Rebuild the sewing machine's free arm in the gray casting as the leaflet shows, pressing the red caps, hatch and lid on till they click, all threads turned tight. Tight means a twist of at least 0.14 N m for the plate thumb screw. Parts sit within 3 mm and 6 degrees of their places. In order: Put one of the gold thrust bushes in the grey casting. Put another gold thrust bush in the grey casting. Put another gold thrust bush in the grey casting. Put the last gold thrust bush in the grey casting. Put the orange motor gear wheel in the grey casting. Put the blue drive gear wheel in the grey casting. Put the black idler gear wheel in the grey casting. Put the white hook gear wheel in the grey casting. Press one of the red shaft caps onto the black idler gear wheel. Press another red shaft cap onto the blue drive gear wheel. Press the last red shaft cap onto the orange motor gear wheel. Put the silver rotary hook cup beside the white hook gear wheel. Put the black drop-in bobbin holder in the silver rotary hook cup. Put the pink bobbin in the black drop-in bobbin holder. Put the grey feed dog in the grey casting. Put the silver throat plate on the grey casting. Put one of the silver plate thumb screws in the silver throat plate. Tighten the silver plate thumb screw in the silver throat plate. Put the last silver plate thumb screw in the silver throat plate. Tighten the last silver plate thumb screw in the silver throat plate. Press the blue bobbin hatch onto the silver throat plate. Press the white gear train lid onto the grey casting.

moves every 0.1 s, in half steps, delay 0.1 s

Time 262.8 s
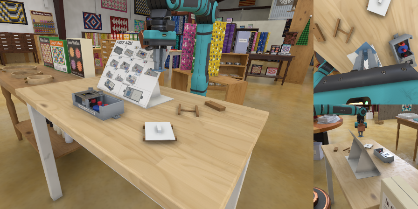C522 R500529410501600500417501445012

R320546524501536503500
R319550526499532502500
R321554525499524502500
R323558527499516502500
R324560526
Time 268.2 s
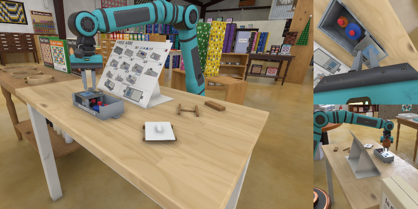C522 R437550413500600500406500467020

R642490400500514500500
R646494398500516500500
R648496399499516498500
R647498398499516498500
R646498397499516498500
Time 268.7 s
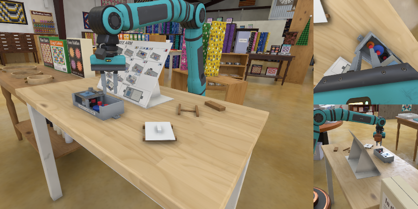C522 R463549394500600500403500476025

R647498397500518500500
R647498396500516500500
R646500397500516500500
R639514403498514498500
R626532411498512498500
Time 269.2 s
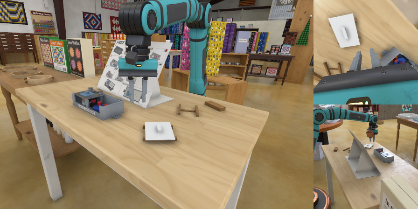C522 R492549373499600501401499487025

R595548435498510498500
R561554458
R530544481
hold
hold
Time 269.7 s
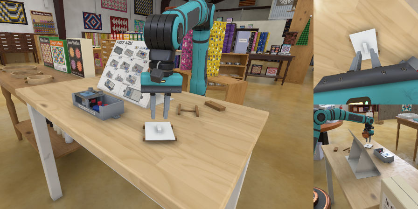C522 R505558364500600500400500492025

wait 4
R498498502
R496498504
hold
hold
hold
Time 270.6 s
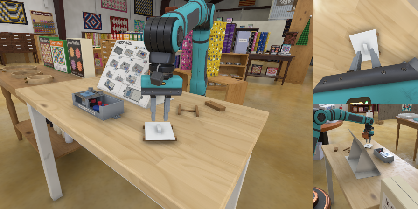C522 R505558364500600500400500492025

hold
R500510504500502500500
R502522504
R502536504
R502542504
R500536504
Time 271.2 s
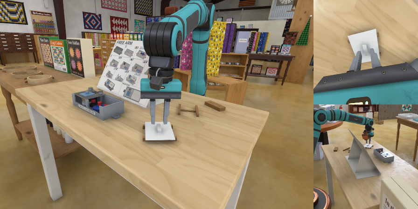C522 R505562365500600500400500493025

R500526502
R500514502
hold
hold
hold
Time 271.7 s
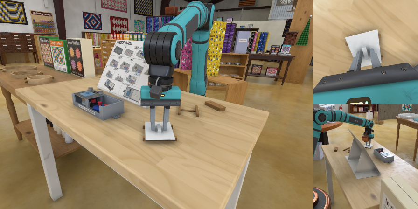C522 R505567365500600500400500493025

R500498502500500500474
hold
hold
hold
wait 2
R500476504500496500500
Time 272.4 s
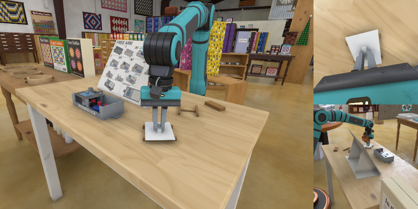C522 R505567365500600500400500493011

R496450506500492500500
R483410515500482500500
R461386531498470500500
R426396554498456500500
R393426579500448500500
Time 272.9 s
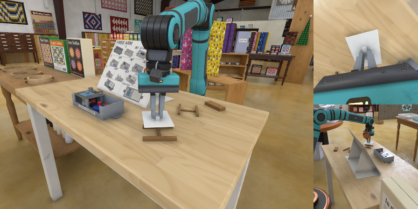C522 R502555367500600500401500483011

R368462597500440500500
R356482607500438500500
R351492610499436502500
R350496611499436502500
R353502610501440503500
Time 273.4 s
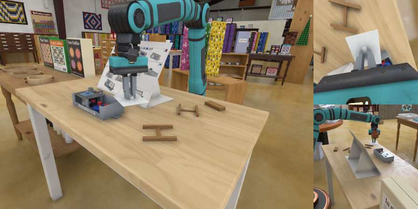C522 R477548384501600499415501447011

R358506604501446503500
R383514588500458503500
R412520565500470503500
R448518541
R473512521501492501500
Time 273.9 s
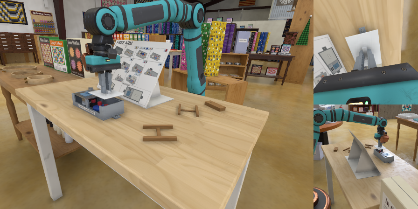C522 R454550401501600499435500424011

hold
hold
R501498502
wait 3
R503498500
R504498499
hold
